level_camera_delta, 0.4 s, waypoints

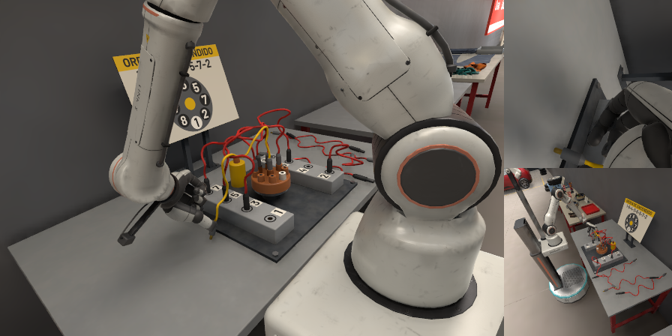R -148 447 641, 59 76 27, -54 12 83, 15, tips 24 41 154, 24 93 156, 9 62 105, -14 57 94, -30 56 84. Base. Camera 1328, -3 43 90, 100 7 0

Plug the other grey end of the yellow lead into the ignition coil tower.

R517534522501501499501t500500500i500500500m500500499r500500499l500500500 B500500500
